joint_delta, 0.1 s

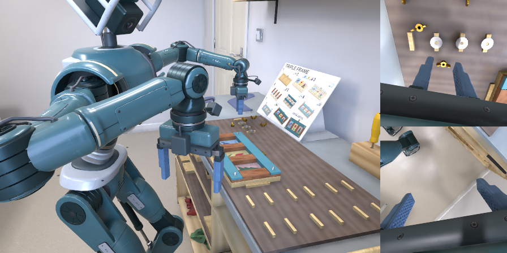R joints 91 86 -75 133 -78 101 -22, 300 -331 194, 0 0 -100, 94 -34 0, 110. L joints 106 74 -115 93 -86 80 25, 436 452 89, -1 0 -100, 13 -99 0, 36. Torso joints 377. Base. Camera 368 -844 515, -12 92 -36, 99 12 -2

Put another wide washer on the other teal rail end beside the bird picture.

R497501498501497497499500 L486478480438512468456500 T502 B500500500
